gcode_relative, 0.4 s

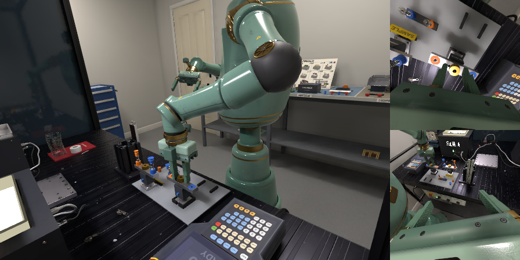R 321 -109 295, 23 82 -53, 97 -19 13, 110. L 254 409 102, -1 0 -100, -90 44 0, 36. Base. Camera 109 954 450, 15 -93 -33, -99 -13 -8

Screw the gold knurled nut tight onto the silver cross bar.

T2 G91 G1 X0.2 Y-0.4 Z0.1 A0.1 B-0.4 C31.0 S4.1
